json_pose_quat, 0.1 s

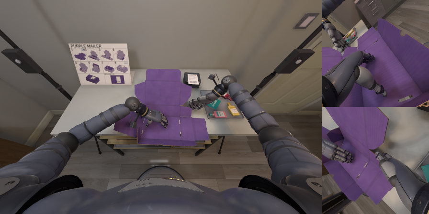R 468 -221 385, -79 43 -44, 60 39 -70, 29, tips 55 104 74, 27 143 97, 5 153 102, -18 145 97, -40 123 85. L 412 28 310, -4 -4 -100, 5 100 -4, 96, tips 15 12 123, 21 -106 124, 4 -107 126, -12 -107 122, -28 -104 102. Base. Head 0 54. Camera 120 1 920, 58 0 -81, 0 -100 0
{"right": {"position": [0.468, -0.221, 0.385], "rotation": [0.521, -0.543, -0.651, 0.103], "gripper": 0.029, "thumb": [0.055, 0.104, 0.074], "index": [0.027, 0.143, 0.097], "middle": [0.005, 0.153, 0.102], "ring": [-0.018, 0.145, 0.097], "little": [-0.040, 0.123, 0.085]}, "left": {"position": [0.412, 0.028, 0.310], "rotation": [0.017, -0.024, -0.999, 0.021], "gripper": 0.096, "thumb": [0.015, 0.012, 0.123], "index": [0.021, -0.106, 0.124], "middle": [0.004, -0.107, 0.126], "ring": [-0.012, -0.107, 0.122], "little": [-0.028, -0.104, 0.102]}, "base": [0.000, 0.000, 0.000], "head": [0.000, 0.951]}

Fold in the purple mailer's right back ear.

{"right": {"position": [0.469, -0.221, 0.385], "rotation": [0.521, -0.542, -0.651, 0.103], "thumb": [0.056, 0.104, 0.074], "middle": [0.004, 0.152, 0.102]}, "left": {"position": [0.412, 0.030, 0.298], "rotation": [0.025, -0.021, -0.999, 0.009], "gripper": 0.089, "thumb": [0.016, 0.008, 0.124], "index": [0.021, -0.105, 0.124], "middle": [0.003, -0.107, 0.127], "ring": [-0.012, -0.106, 0.122]}, "head": [-0.002, 0.950]}
